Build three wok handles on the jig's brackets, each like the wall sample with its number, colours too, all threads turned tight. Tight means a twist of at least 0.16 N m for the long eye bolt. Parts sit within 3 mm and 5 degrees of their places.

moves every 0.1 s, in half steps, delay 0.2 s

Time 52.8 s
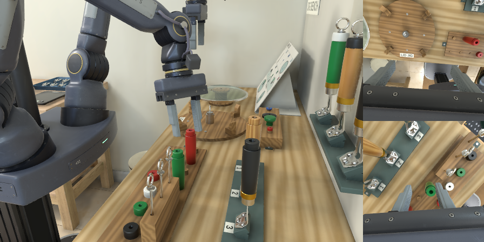C521 R500567399511596476409500458046e433470385 L513527490500600500472500404110e439463514

R494528500500516500500
hold
R496502500
hold
hold
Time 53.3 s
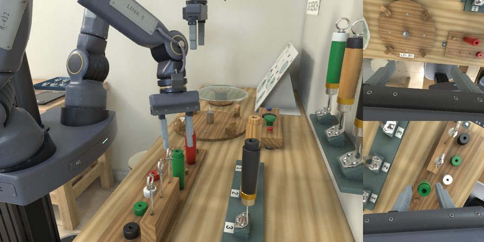C521 R496575400506596473403500476046e436472389 L513527490500600500472500404110e439463514

hold
R498526500
R498550500498500498500
R498562500
R498560502
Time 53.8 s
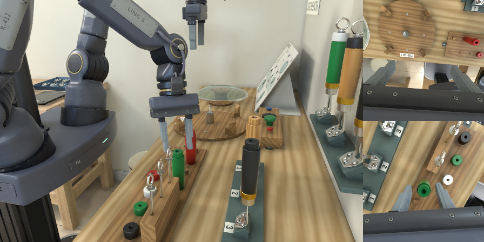C521 R496577400506596473403500476046e437472390 L513527490500600500472500404110e439463514

R498556500
R498548500502500500460
R498532500502500500460
R498512498500500500460
hold
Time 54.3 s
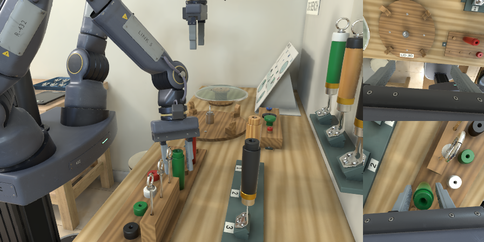C521 R496593401506596473403500476046e445478394 L513527490500600500472500404110e439463514

R498502500500500498468
hold
R498502500500500500500
hold
hold
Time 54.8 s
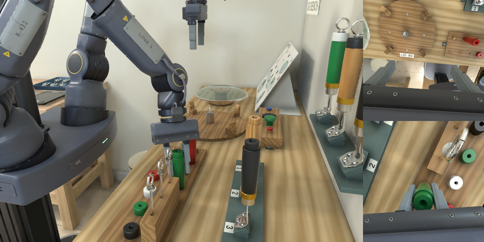C521 R496593401507596473403500476030e445479394 L513527490500600500472500404110e439463514

R500468500e481484483
R504434502500498500500e465472474
R524422507500490500500
R543430514500482500500
R561440523500476500500
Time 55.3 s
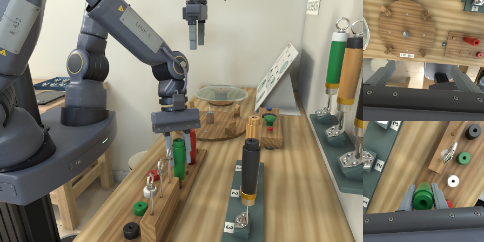C521 R496586401507596473403500476030e442476392 L513527490500600500472500404110e439463514

R571450525500472500500
R573458525500472500500
R573458525500472498500
R571458525500472498500
R571456525500470498500
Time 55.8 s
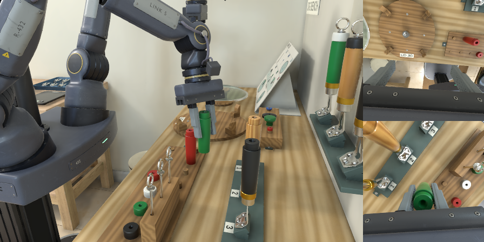C521 R513571407512596475411499455030e444477391 L513527490500600500472500404110e439463514

R571458525500470500500
R571458525500472500500
R571458525500472498500
R571458525500472498500
R563462523500474498500
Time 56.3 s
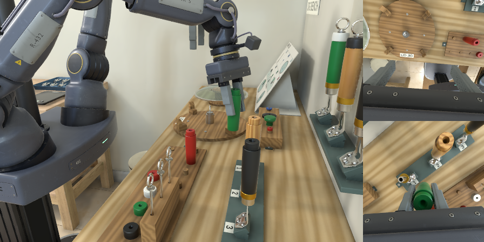C521 R534558414518596480427499431030e452485395 L513527490500600500472500404110e439463514

R551468518500478498500
R530480509
R508494502
hold
hold
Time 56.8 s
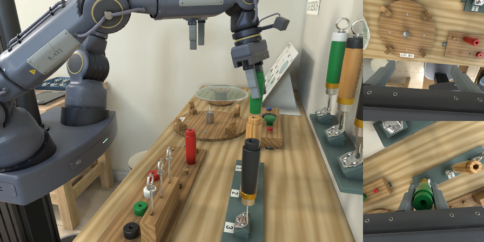C521 R548550419522596483441500419030e460496401 L513527490500600500472500404110e439463515

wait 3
R494502498500498500500
hold
R496500498500500500500
hold
R498504500
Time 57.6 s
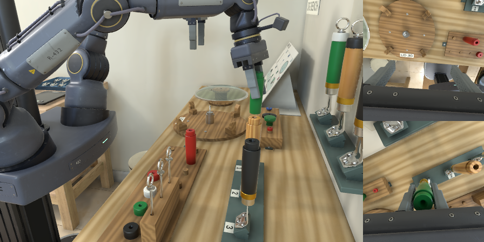C521 R547550419523596483441500419030e460495401 L513527490500600500472500404110e439463515

R498524500
R498544498
R498550496
R496546498
R496544498
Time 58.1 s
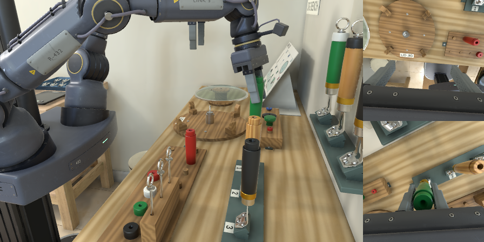C521 R548555419522596483441500419030e461496401 L513527490500600500472500404110e439463515

R496544498
R498544498
R498536498
R498520498
R496506498500500498500
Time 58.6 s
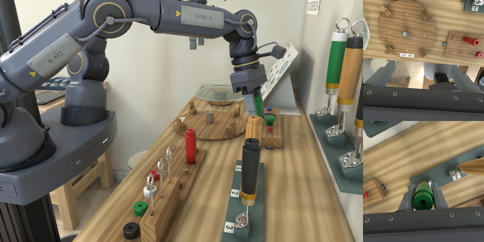C521 R547565419522596483441500419030e462498400 L513527490500600500472500404110e439463515

hold
R498504498
R498504498500500500513
hold
hold
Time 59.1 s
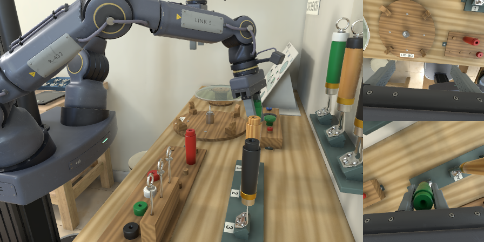C521 R547569419523596484441500419030e462498400 L513527490500600500472500404110e439463514

hold
hold
hold
hold
hold
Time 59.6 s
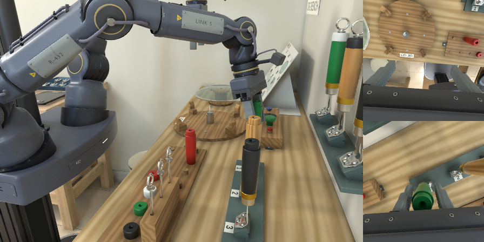C521 R548569419523596483441500419043e462499400 L513527490500600500472500404110e439463514

hold
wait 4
R498464500500500500503
R496426500e492488500
R492400500
R484394495
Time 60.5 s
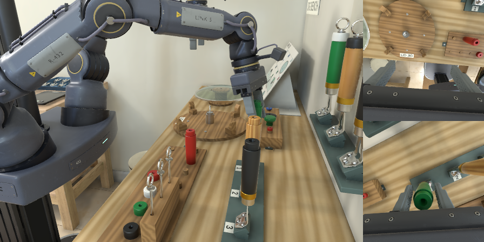C521 R548564419523596483441500419043e462498400 L513527490500600500472500404110e439463515

R462400494500496502500
R438410493500494502500
R412440492502494502500
R392466491502492500500
R384492489500492502500
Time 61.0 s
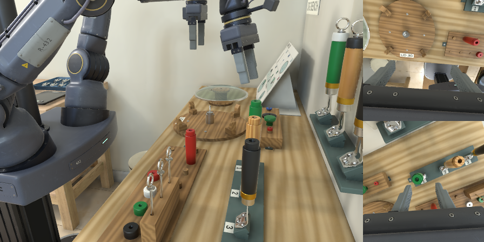C521 R538538418523596484443500418046e454488398 L513527490500600500472500404110e439463515

R384502489500492502500
R382508491502490504500
R382510491502490504500
R386516491502490504500e420470456
R388524491502490502500
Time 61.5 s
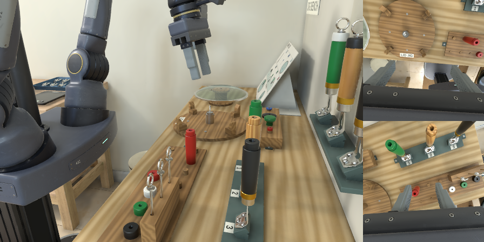C521 R508536416523596487451500413046e430469385 L513527490500600500472500404110e439463514

R398542491502490502500
R412560494500490504500
R440576495500490504500
R458590496502490504500
R476594499502492504500
